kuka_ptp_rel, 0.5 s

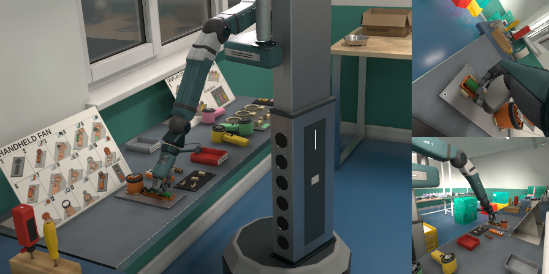R joints -98 89 58 -7 -12, -42 675 24, 12 7 -99, -30 95 3, 0, tips 17 38 104, 19 58 107, 7 44 73. Torso joints 795. Base. Camera -1510 1743 939, 70 -61 -37, -67 -74 -6

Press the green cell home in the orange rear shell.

PTP_REL {A1 -0.03, A2 1.36, A3 -1.80, A4 0.49, A5 0.01}
SET_thumb({thumb_x 0.0, thumb_y 1.8, thumb_z -1.2})
SET_index({index_x 0.8, index_y -2.1, index_z -1.2})
SET_middle({middle_x 0.0, middle_y 0.0, middle_z -2.9})
